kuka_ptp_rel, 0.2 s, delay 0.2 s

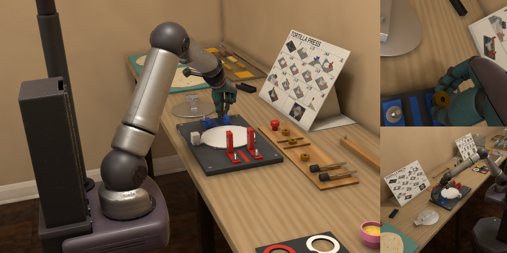R joints -38 38 16 80 -19 27 13, 474 487 50, 0 0 -100, 66 75 0, 20, tips 16 28 125, 24 62 126, 6 64 125, -10 43 56, -22 41 51. Torso joints 581. Base. Camera -15 -1067 682, 21 90 -39, 96 -26 -7

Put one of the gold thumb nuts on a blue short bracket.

PTP_REL {A1 -6.03, A2 -0.53, A3 -6.90, A4 -0.04, A5 -1.72, A6 0.89, A7 10.01}
GRIP(5.0)
